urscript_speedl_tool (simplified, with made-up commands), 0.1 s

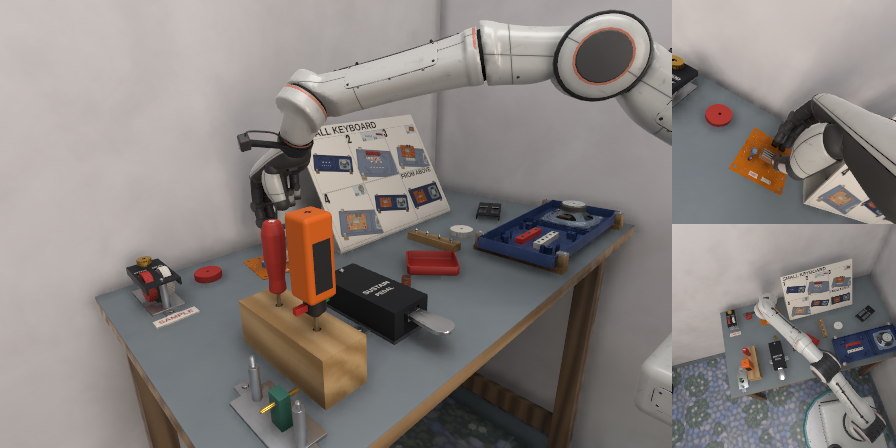R -140 287 807, 1 100 0, -56 1 83, 23, tips 22 45 177, 34 89 178, 9 89 178, -14 57 94, -30 56 85. Camera 364, -1 33 94, 100 4 0

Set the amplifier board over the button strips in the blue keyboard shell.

speedl(in_tool([0.002, 0.004, 0.009, 0.00, 0.00, 0.00]), a=5)
rq_move(212)
set_thumb([0.000, 0.000, 0.000])
set_index([0.000, 0.000, 0.000])
set_middle([0.000, 0.000, 0.000])
set_ring([0.000, 0.000, 0.000])
set_little([0.000, 0.000, 0.000])
